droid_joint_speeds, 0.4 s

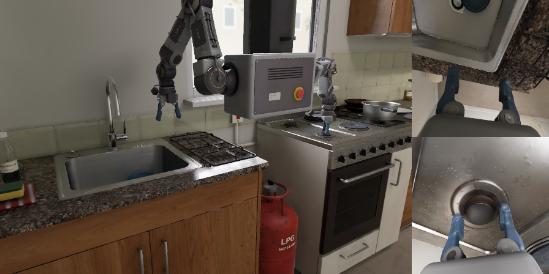R joints 115 67 -10 58 17 -41 -128, 234 -643 185, -1 0 -100, 76 -64 0, 63. L joints 169 -1 -21 142 -5 -29 -18, 254 295 379, 0 0 -100, 0 -100 0, 72. Torso joints 599. Base. Camera -799 714 616, 84 -47 -28, -49 -87 -2

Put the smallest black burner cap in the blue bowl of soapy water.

[-0.03, 0.00, 0.02, -0.02, -0.01, -0.01, 0.01, 0.68, 0.00, 0.00, 0.00, 0.00, 0.00, 0.00, 0.00, 0.00, 0.000, 0.000, 0.000, 0.000]
